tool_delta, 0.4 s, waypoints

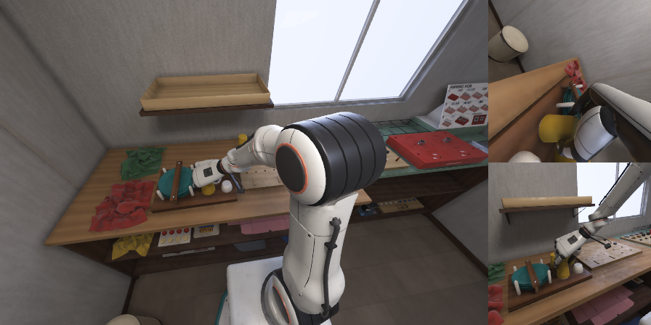R -187 640 505, -20 84 50, -95 -3 -33, 34, tips 20 27 177, 21 101 178, 9 64 89, -14 62 79, -31 59 72. Base. Head -8 45. Camera 1590, 0 70 71, 100 0 0

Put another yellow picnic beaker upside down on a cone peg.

R504500507500500500485t500514498i502487498m500500500r500500500l501500500 B500500500
